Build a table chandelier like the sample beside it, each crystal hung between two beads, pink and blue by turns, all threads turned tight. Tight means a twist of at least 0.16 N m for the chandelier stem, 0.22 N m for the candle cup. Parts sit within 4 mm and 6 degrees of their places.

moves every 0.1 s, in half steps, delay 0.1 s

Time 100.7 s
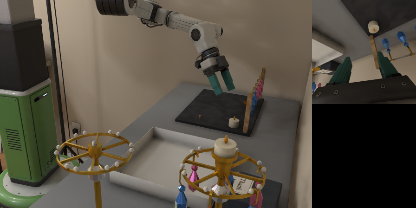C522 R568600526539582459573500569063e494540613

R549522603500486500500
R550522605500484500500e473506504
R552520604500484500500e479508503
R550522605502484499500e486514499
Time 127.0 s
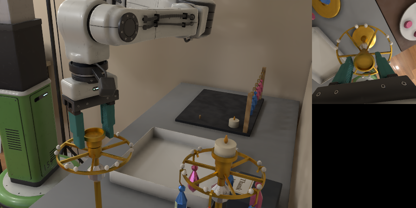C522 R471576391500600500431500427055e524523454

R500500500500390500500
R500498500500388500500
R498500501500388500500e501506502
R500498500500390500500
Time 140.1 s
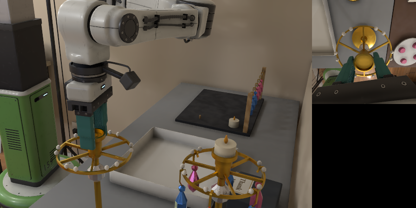C522 R471577391500600500465500406046e524523454

R498496501500612500500
R498496501500612500500
R498496501500610500500e499494498
R498496501500610500500
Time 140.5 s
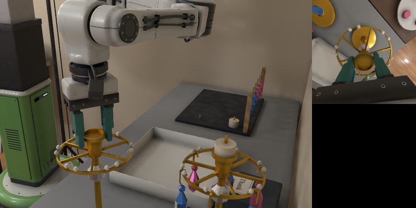C522 R471577391500600500408500461046e524523454

R498496501500612500500e499492498
R499496503500604500500
R499496503500566500500
R499496503500526500500
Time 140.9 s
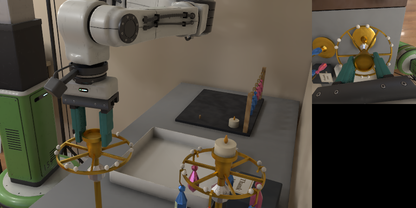C522 R471577391500600500406500534046e524522454

hold
hold
R499494503500500500510
R499494503500500500509
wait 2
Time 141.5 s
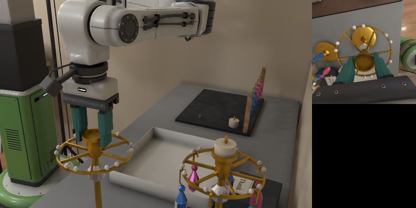C522 R471577391500600500408500540046e525522454

hold
hold
R500502500500492500500
R500500500500456500500e500498500
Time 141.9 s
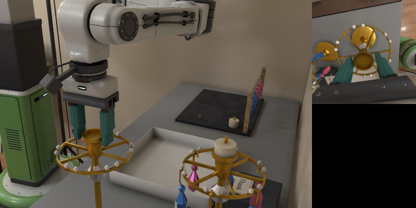C522 R471576391500600500408500539055e525522454

R500500500500416500500
R500500500500396500500e500500500
R500500500500394500500
R500498500500394500500
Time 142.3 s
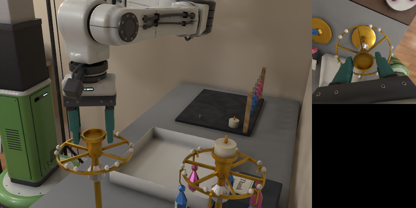C522 R471576391500600500402500481055e525522454

R500500500500392500500e500502500
R500500500500392500500
R500498500500392500500
R498498501500392500500e500500500
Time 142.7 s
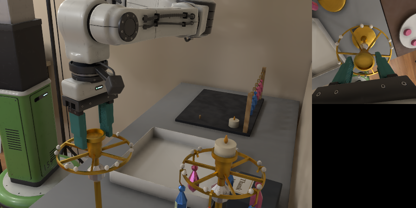C522 R471576391500600500444500417055e525523454

R498500501500394500500
R500500500500394500500
R500500500500392500500e496504498
R500500500500392500500
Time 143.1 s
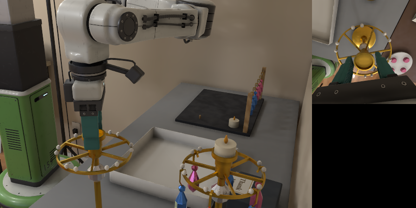C522 R471576391500600500518500402055e524524454

R500498500500392500500e500500500
R500500500500392500500
R500498500500394500500
R500498500500394500500e501504502
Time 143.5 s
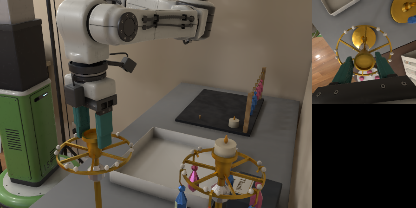C522 R471576391501600500582500443055e524524453

R500500500500392500500
R500500500500392500500
R498500501500392500500e501506502
R500500500498392501500
